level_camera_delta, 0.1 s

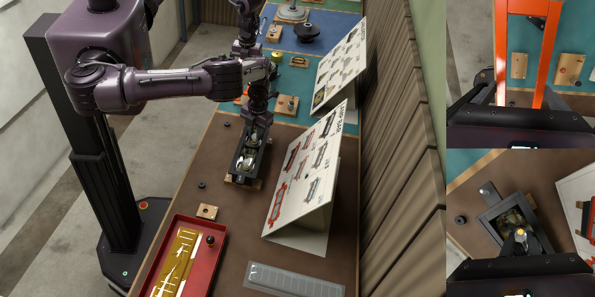R 116 879 918, 0 100 0, 75 0 -66, 24. L 91 793 1202, 0 100 0, 96 0 -28, 97. Base. Camera 950, 0 72 70, 100 0 0

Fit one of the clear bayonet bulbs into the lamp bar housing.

R501502500499548500495 L500500500500500500491
